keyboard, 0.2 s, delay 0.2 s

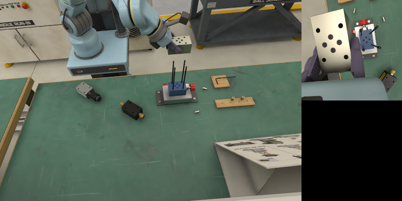R 69 409 487, 67 74 3, 6 -1 -100, 46. Base. Camera 654, -5 83 56, 100 5 0

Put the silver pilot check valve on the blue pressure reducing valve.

> f1 s9 x10
